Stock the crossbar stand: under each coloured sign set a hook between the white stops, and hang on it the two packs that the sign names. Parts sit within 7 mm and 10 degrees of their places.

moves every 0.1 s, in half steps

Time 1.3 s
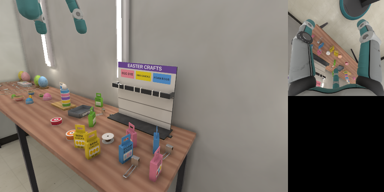C517 R455489309500600500423500564158t500410647i585472647m553573647r447573647l415472647e401408224

R501498496
B502502500
B508506500
R500500500 B517513500
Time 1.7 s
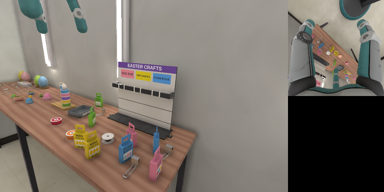C517 R455489310500600500423500564158t500410647i585472647m553573647r447573647l415472647e401408226

B525520500
B532526500
B539530500
B545534500
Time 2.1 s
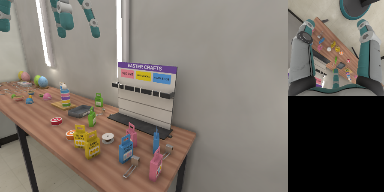C517 R455489329500600500423500564158t500410647i585472647m553573647r447573647l415472647e401408242

B548537499
B551540499
B552541500
B553541500
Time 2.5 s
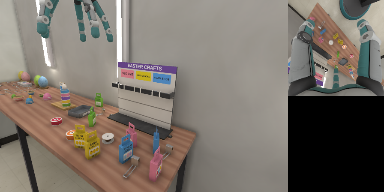C517 R456489358500600500423500564158t500410647i585472647m553573647r447573647l415472647e402408270

B552540500
B549539500
B545536500
B540531499
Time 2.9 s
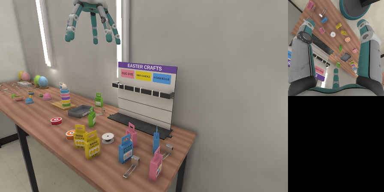C517 R457489384500600500423500564158t500410647i585472647m553573647r447573647l415472647e403408297

B534526500
B527521500
B519515500
B511509500
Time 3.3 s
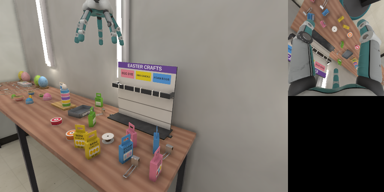C517 R458489397500600500423500564158t500410647i585472647m553573647r447573647l415472647e403408312

hold
hold
hold
hold
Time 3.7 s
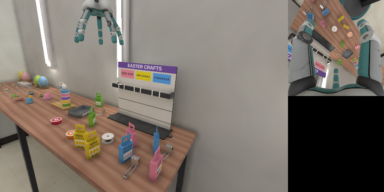C517 R458489397500600500423500564158t500410647i585472647m553573647r447573647l415472647e403408313

hold
Ri501500500l499500500
Ri507498497l493498497
Ri514496493l486496493
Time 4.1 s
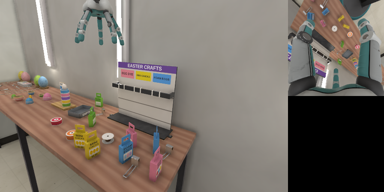C517 R458489398500600500423500564158t500410647i589471645m553573647r447573647l411471645e404408313

Ri523493485l477493485
Ri519494487l481494487
R501498496i513495490l487495490
Ri508497494l492497494
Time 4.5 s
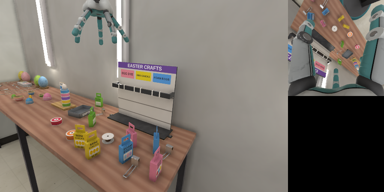C517 R458489397500600500423500564158t500410647i610464632m553573647r447573647l390464632e404408313

hold
hold
R498502500500502500500t500503500m498498500r502498500
R497506507500504500500t500506500m496495500r504495500
R495512515500508500500t500509500m495493500r505493500
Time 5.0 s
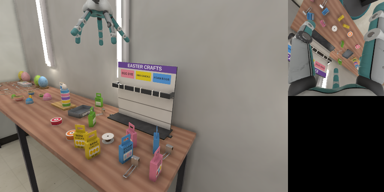C517 R457490398500600500424500565158t500413647i612464630m551570647r449570647l389464630e404408314

R493518524500514500500t500510500m494492500r506492500
R489526535500518500500t500510500m494491500r506491500
R487532544502522500500t500507500m494491500r506491500
R486536550502524500500t500505500m494491500r506491500
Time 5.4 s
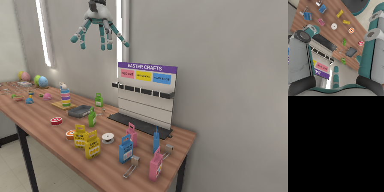C517 R455496406500600499433501574133t500425647i611464631m544560647r456560647l389464631e407409320

R485538554500526500500t500505500m494491500r506491500
R483540555500526500500t500506500m494491500r506491500
R483540555502526500500t500507500m493491500r507491500
R483540555502528500500t500508500m493491500r507491500
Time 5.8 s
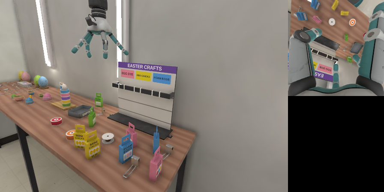C517 R451504419500600499449501586111t500432647i611464631m536550647r464550647l389464631e410412330

R482538553502528502500t500508500m493491500r507491500
R483538555502526502500t500508500m493491500r507491500
R483540555502526500500t500508500m493490500r507490500
R483540555502526500500t500508500m493490500r507490500
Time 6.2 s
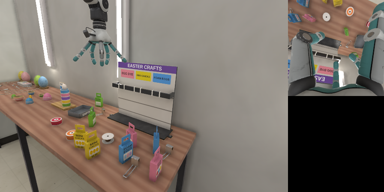C517 R447513431500600499467501594087t500442647i611464631m528539647r472539647l389464631e412417341

R483540555502526500500t500509500m493490500r507490500
R485540554500528500500t500510500m493490500r507490500
R483540555500528500500t500511500m493490500r507490500
R483538555502526500500t500511499m493490499r507490499
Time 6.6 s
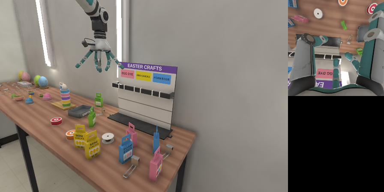C517 R444523444500600499487501599061t500453647i611464631m520528647r480528647l389464631e414424353

R483538555502526500500t500511499m496495499r504495499
R484540552502526500500t500512500m497496500r503496500
R483540555502526500500t500512500
R483540555502526500500m500499500r501500500
